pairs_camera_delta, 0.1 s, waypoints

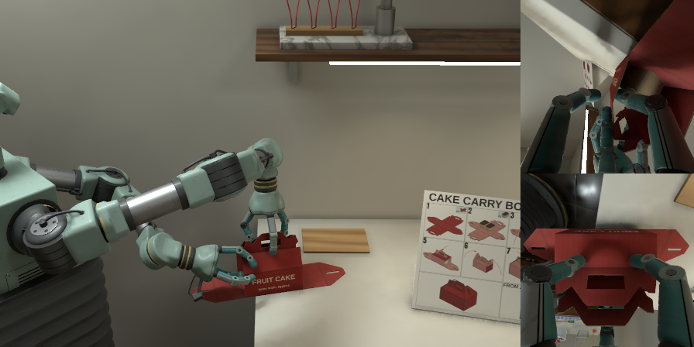R 22 183 1730, 5 96 29, 95 4 -30, 74, tips 0 -45 146, 39 22 147, -39 22 146. L -28 252 1678, 95 25 18, -28 48 83, 24, tips 0 20 146, 17 -10 147, -17 -10 147. Base. Camera 1102, 0 -88 -48

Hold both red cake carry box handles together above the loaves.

R: position x=+0 y=+2 z=-2 rotation rx=+3.7 ry=-0.4 rz=+0.8 grip=-1 thumb thumb_x=+0 thumb_y=+0 thumb_z=+0 index index_x=-1 index_y=+0 index_z=+0 middle middle_x=+0 middle_y=+1 middle_z=+0 | L: position x=+1 y=-1 z=-2 rotation rx=-6.1 ry=-1.6 rz=-1.3 grip=-1 thumb thumb_x=+0 thumb_y=-1 thumb_z=+1 index index_x=+0 index_y=+0 index_z=+1 middle middle_x=-1 middle_y=+0 middle_z=+0 | base forward=+0 left=+0 turn_left=+0.0
